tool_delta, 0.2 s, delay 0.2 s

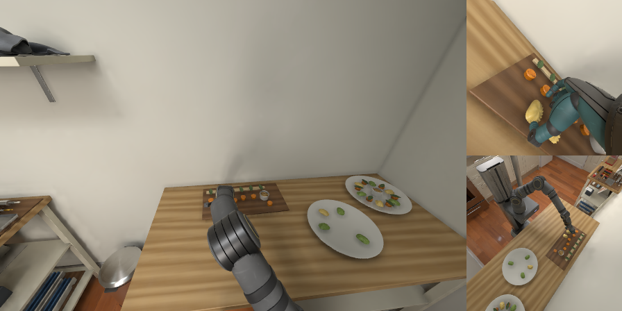R -55 653 577, 0 100 0, -10 0 100, 38, tips 13 5 95, 12 74 96, 5 36 62. Base. Camera 688, 0 52 85, 100 0 0

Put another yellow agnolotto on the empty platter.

R498500519500500500499t500501501i500500500m500500500 B500500500
